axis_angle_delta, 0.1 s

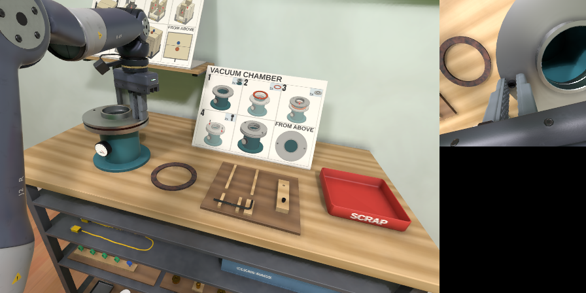R 549 -46 159, 0 0 -100, 40 92 0, 13. Base. Camera -45 -267 405, 88 -2 -48, 2 -100 8

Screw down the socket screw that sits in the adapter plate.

position: 0.0 0.0 -0.1; rotation: -0.02 0.05 1.00 1.0; gripper: 1.3
base: 0.0 0.0 0.0
